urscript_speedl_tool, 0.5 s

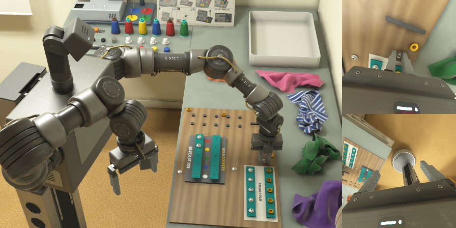R -122 996 878, 0 100 0, -77 0 -64, 110. L 322 1428 1342, 0 100 0, 100 0 -2, 16. Base. Camera 1452, -2 66 75, 100 3 0

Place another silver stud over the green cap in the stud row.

speedl(in_tool([0.000, 0.000, 0.000, 0.00, 0.00, 0.00]), a=5) # right
rq_move(0) # right
speedl(in_tool([0.007, -0.104, -0.101, 0.00, 0.00, 0.00]), a=5) # left
rq_move(224) # left
set_base([0.000, 0.000, 0.000])
